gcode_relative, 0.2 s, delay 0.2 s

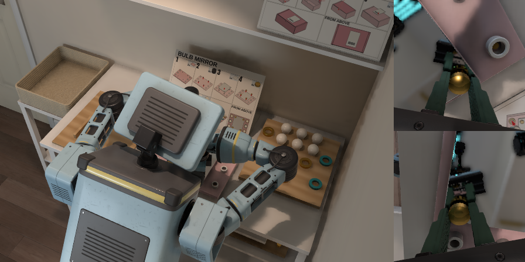R 381 -84 60, 0 -1 -100, 93 37 -1, 27. L 569 46 59, 1 -1 -100, 78 62 0, 27. Base. Camera -596 -493 1470, 62 27 -74, 42 -91 2

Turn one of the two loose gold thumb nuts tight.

T1 G91 G1 X0.0 Y0.0 Z0.0 A0.0 B0.0 C0.0 S37.9
T2 G91 G1 X0.0 Y0.0 Z0.0 A0.0 B0.0 C0.0 S37.8
